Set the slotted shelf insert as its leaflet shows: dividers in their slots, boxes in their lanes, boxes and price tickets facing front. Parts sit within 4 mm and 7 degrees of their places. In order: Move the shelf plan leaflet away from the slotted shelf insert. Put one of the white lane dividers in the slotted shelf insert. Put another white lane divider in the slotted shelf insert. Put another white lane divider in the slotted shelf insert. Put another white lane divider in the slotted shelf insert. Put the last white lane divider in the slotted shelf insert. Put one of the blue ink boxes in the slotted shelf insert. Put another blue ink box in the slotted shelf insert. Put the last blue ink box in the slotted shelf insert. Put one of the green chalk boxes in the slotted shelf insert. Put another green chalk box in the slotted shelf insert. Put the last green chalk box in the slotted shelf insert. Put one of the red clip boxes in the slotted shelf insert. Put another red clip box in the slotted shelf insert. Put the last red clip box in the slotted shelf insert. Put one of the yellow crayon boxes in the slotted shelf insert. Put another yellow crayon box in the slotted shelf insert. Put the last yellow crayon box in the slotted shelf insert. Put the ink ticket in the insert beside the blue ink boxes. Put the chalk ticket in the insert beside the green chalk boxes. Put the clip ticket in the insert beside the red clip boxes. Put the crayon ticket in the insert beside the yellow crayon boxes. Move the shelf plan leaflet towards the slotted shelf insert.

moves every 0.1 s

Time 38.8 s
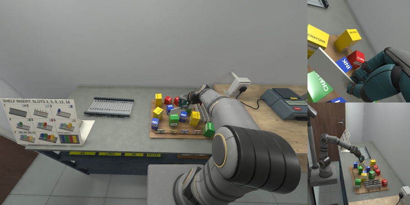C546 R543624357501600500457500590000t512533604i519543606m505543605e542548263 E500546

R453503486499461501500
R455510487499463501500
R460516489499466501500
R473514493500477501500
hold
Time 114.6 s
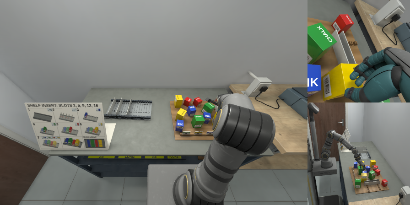C546 R607636353500600500584500554013t513527605i520552605m506552605e549552278 E500546

hold
R517498514500509500500
R534499529500518500500
R549505543500526500500
R554515547500529500500
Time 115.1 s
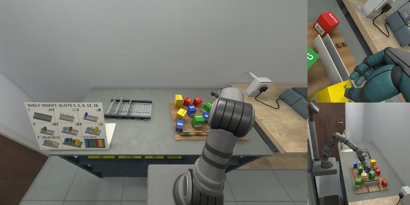C546 R619636363499600499594501534013t513527605i520552605m506552605e552558290 E500546

R554525546500530499500
R550533542500527499500
R537537532501520499500
R524536521501513499500
R512524510501507499500
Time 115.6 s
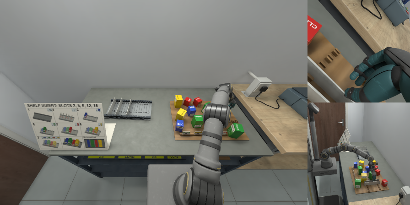C546 R636651378499600499600501501013t513527605i520553605m506552605e565586312 E500546

R505512504
hold
hold
hold
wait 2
R500498499
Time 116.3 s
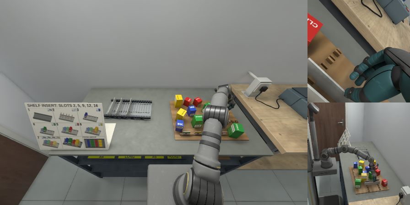C546 R637652379500600500600500500013t513527605i520553605m506552605e566589314 E500546

hold
hold
hold
R498502501
R496506501500500499500
R496511501
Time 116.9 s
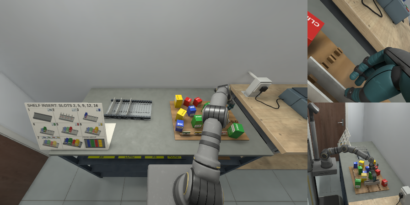C546 R636653379500600500600500500013t513527605i520553605m506552605e566589314 E500546

R498515500
R499515500
R500513500
R500508500
hold
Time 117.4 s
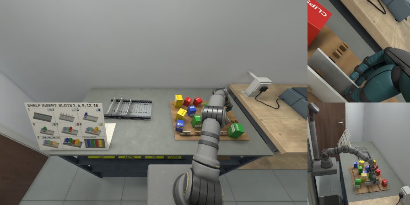C546 R636659379501600500600499500013t513527605i520553605m506552605e565591315 E500546

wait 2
Rt500504499i500499500m500497500
Rt500506499i500497500m500495500
Rt500505500
Rt500504500i500497500m500495500
Rt500503500i500496500m500495500
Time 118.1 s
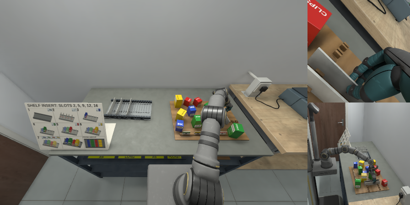C546 R636659379501600500600499500004t513532604i520550605m506547605e565591315 E500546

Rt500504500m500495500
Rt500499500i500496500m499500500
Ri500496500
Ri500496500m500501499
Rt500504499i500499500m500497499
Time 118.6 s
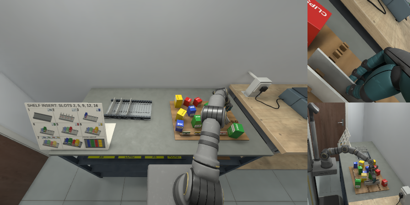C546 R636659379501600500600499500002t513531605i520545605m505546605e565591315 E500546

Rt501512497i499498499m500494498
Rt502518493i499495497m499492496
Rt502518492i498493496m499491495
Ri498492497
Rt501516493i498492497
hold
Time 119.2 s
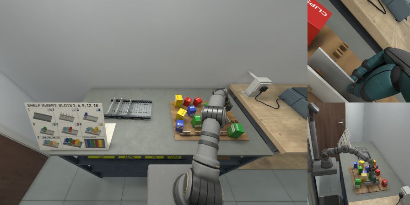C546 R636659379501600500600499500000t513534604i519545605m505544605e565591315 E500546

hold
R500483500
R498466502500499500500
R489450508500492500500
R477445517500484500500
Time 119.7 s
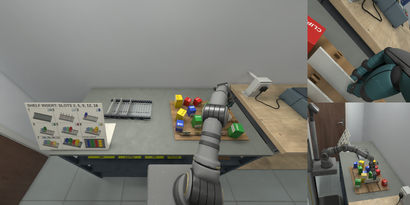C546 R634647380501600500600499506000t513534604i519545605m505544605e564587313 E500546

R462449527500475500500
R451458533500469499500
R442469536500465499500
R437476535501463499500
R434481533501463500500
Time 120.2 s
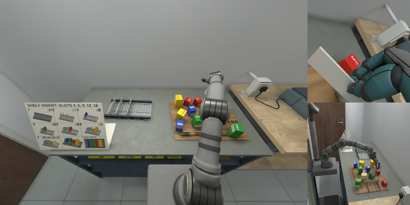C546 R610631395502600501585498553000t513534604i519545605m505544605e557575308 E500546

R432484530501464500500
R430487527501465500500
R428490525501465500500
R427492521501465500500
R426494518501465500500
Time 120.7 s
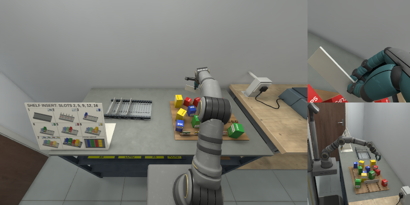C546 R578626407502600503543497590000t513534604i519545605m505544605e552569305 E500546

R425495514501466500500
R425496511501466501500
R424498507500466501500
R424500504500466501500
R424501500501466501500
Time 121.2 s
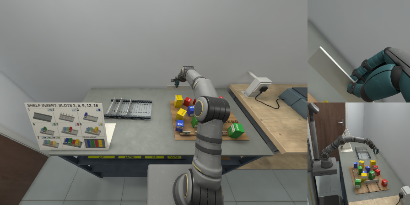C546 R543624411500600504491496600000t513534604i519545605m505544605e550569305 E500546

R425502497501466501500
R425504492501465501500
R426505489501465501500
R426507485500464501500
R428508483500464501500e495521516
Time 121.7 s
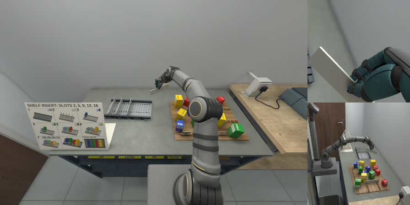C546 R509627406497600505440495580000t513534604i519545605m505544605e548573309 E500546

R430512479500463501500e492523517
R433514476500464502500
R436518473500464502500
R439522472500464502500
R446530471500464501500
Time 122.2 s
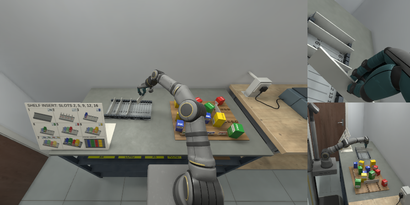C546 R478635395494600502406493534000t513534604i519545605m505544605e542585316 E500546

R453537472500467501500
R467541479500476501500
R480538487500485501500
R492525494t501515494m499490495
hold
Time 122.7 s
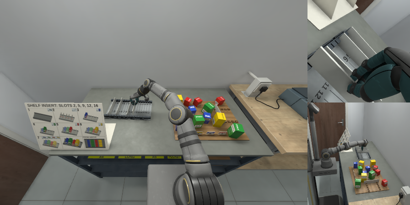C546 R467650387492600500400492506000t513534604i519545605m503544605e534598320 E500546

R501502499
hold
hold
R501499500500499501500
R502501500501498502500
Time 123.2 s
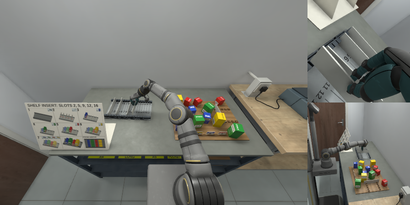C546 R467650387492600500400492505000t513533604i519545605m502543605e534598320 E500546

R504503500501496503500
R505505500501495504500
R505505499501495504500i498491496
R505505499501495504500
R505505499501496504500
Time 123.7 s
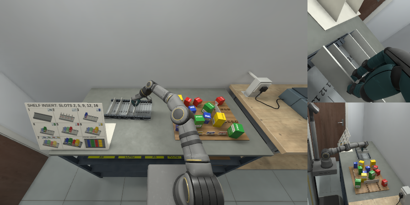C546 R468653387486599501401486498000t513533604i519545605m502543604e536600321 E500546

R503505500501497503500
R502504500t500516494
R503503500
R504501500
R504501500500500499500
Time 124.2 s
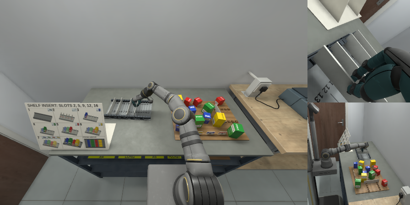C546 R469654387484599502401484496000t512533604i518544605m502542604e538601322 E500546

R503501501500500497500
R500502502500500494500
R496502502500500493500
R494501502500500492500
R494500502500500493500
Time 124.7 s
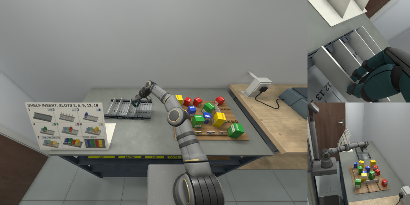C546 R468655388493600501400493496000t512533605i518544605m502542604e532603321 E500546

R495500501500500494500t499517493m502492495
R497502501
R501504500500501500500
R503504499500501503500m501493496
R504504499
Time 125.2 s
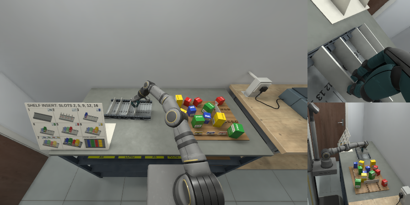C546 R468657387495600501400495496000t512533604i518544605m505543605e530604321 E500546

R502505499
R501506500m499494497
R501506500
hold
hold
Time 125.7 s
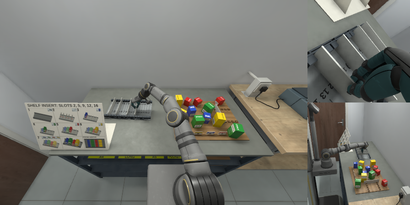C546 R468659387495600501400495496000t512533604i519544605m506543605e531604321 E500546

hold
Rt499516494i499492497
Rt500508497i500496498m499497498
Rt500499500i499500500m500501500
Ri500501500
Rt500498500i500502500m500502500
Rt500498500i500502500m500502500
Rt500497500i500503500m500503500
Rt500496500i500505500m500506500
Ri501504500m500506500
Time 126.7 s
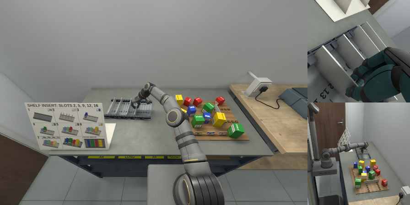C546 R468659387495600501400495496007t512529605i519549605m506548605e531604321 E500546

hold
Ri501502500
hold
hold
R501497500
R501483500
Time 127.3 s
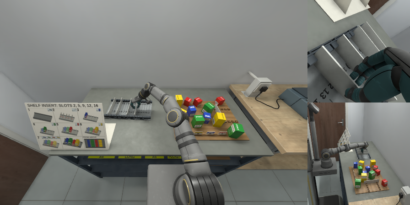C546 R468659387495600501400495496013t512527605i520552605m506552605e531604321 E500546

R503466502500502500500
R515456510500512500500
R529456519500523500500
R543465526500532500500
R549474528500536500500
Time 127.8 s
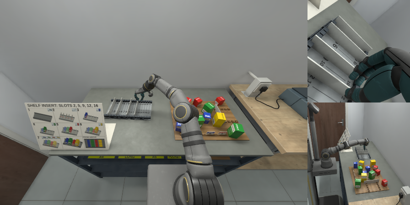C546 R479642395496600503403495525013t512527605i520552605m506552605e538592319 E500546

R555482528499538500500
R559487528499538500500
R564490526499538500500
R566492523500538499500
R570493519500538499500
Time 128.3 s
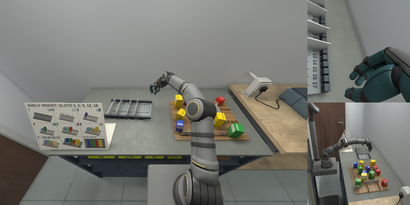C546 R506637406498600503435496576013t512527605i520552605m506552605e548580313 E500546

R572494516500538499500
R575495513499538500500
R577496510499538500500
R578498505499538500500
R579499501500538499500
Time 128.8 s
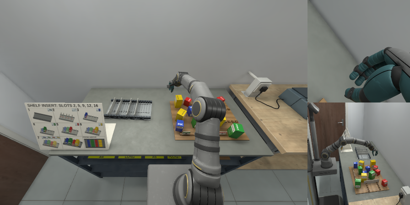C546 R541635411499600503489497599013t512527605i520552605m506552605e550573308 E500546

R579500497499537499500
R579500493499537499500
R579502488499538500500
R578503485499538500500
R576505481499538500500
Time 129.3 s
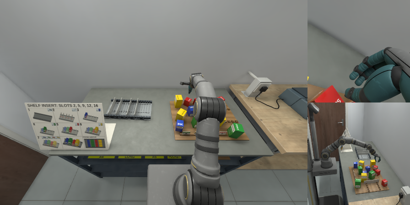C546 R573635408500600502541498591013t512527605i520552605m506552605e550571307 E500546

R575506477499538499500
R572508473499538499500e506508505
R569509470499538500500
R567512467499538500500
R563513465499538500500
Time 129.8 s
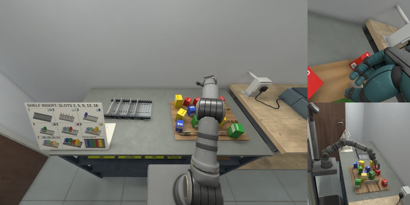C546 R609640394500600501588500547013t512527605i520552605m506552605e553575309 E500546

R559518463499537500500
R553522464499536500500
R541528470499529500500
R528529478500521500500
R514521488500511500500
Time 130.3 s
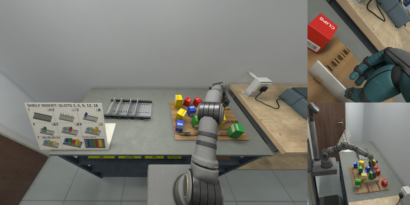C546 R628650380499600500600501503013t512527605i520552605m506552605e559584313 E500546

R506510494
hold
R500500500
hold
R500500500
R500502498500500499500
R500505497
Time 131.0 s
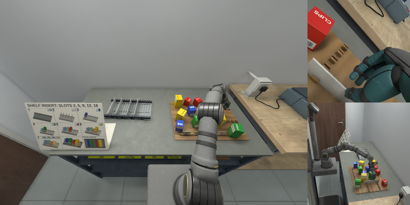C546 R629652379500600500600500501013t512527605i520552605m506552605e559585314 E500546

R500510497500501499500
R501514499
R501515499
R501513500
R500508500
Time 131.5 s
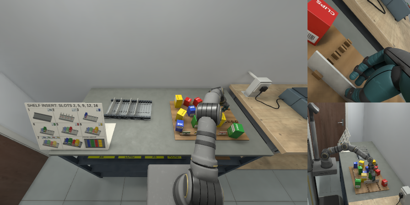C546 R629658379501600500600499500013t512527605i520552605m506552605e559587315 E500546

hold
hold
hold
Rt500506500i500496500m500495500
hold
Rt500506500i500496500m500495500
